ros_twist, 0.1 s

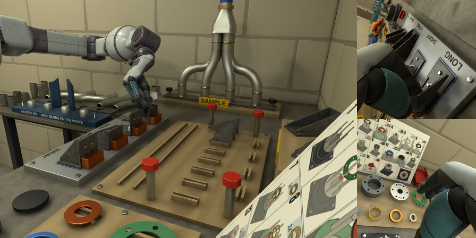R 774 -60 322, 0 0 -100, 100 -1 0, 119, tips 21 -14 152, 30 130 154, 6 130 155. L 516 550 50, 47 11 -88, -28 96 -3, 0, tips 21 -50 154, 29 -68 154, 7 -67 154. Base. Camera 1164 32 295, -66 68 -33, 71 70 2

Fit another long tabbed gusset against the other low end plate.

right_twist: {linear: {x: 0.000, y: 0.000, z: 0.000}, angular: {x: 0.00, y: 0.00, z: 0.00}}
right_gripper: {position: 0.119}
right_thumb: {thumb_x: 0.000, thumb_y: 0.000, thumb_z: 0.000}
right_index: {index_x: 0.000, index_y: 0.000, index_z: 0.000}
right_middle: {middle_x: 0.000, middle_y: 0.000, middle_z: 0.000}
left_twist: {linear: {x: -0.001, y: 0.002, z: -0.013}, angular: {x: 0.00, y: 0.00, z: 0.00}}
left_gripper: {position: 0.000}
left_thumb: {thumb_x: 0.000, thumb_y: 0.000, thumb_z: 0.000}
left_index: {index_x: 0.000, index_y: 0.000, index_z: 0.000}
left_middle: {middle_x: 0.000, middle_y: 0.000, middle_z: 0.000}
cmd_vel: {linear: {x: 0.000, y: 0.000}, angular: {z: 0.00}}
